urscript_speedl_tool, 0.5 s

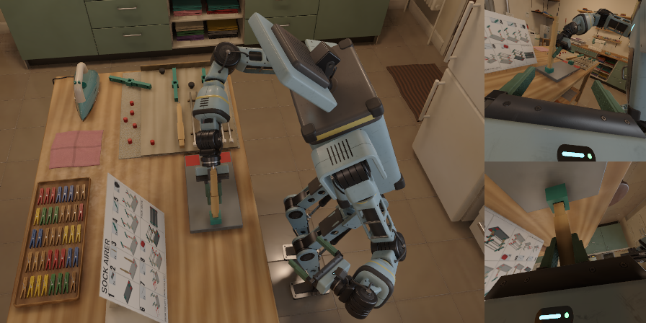R -73 1254 906, 10 71 -70, 99 0 14, 26. L 214 1198 680, -66 1 75, 75 0 66, 110. Base. Camera 1384, 1 76 65, 100 -2 0

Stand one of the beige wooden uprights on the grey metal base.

speedl(in_tool([0.018, 0.000, 0.017, 0.00, 0.00, 0.00]), a=5) # right
rq_move(255) # right
speedl(in_tool([0.000, 0.000, 0.000, 0.00, 0.00, 0.00]), a=5) # left
rq_move(0) # left
set_base([0.000, 0.000, 0.000])
